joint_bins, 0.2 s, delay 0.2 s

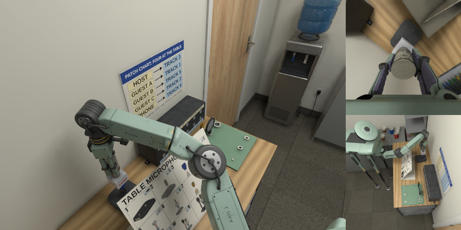R joints 28 124 -86 64 -60 108 165, 776 89 227, 0 0 -100, -83 56 0, 41. Torso joints 602. Base. Camera 266 166 828, 62 -45 -64, -62 -78 -6

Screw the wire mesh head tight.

128 128 128 128 128 128 124 111 128 128 128 128
